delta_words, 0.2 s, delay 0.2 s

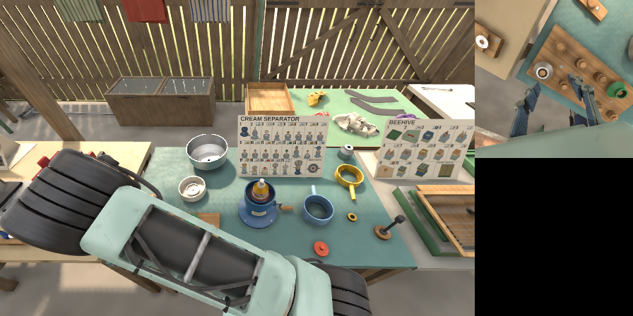R -382 684 292, 1 100 -1, 65 0 76, 70. Base. Camera 766, 0 73 69, 100 0 0

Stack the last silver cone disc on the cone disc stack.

R left 31 down 12 near 7 tipleft 1
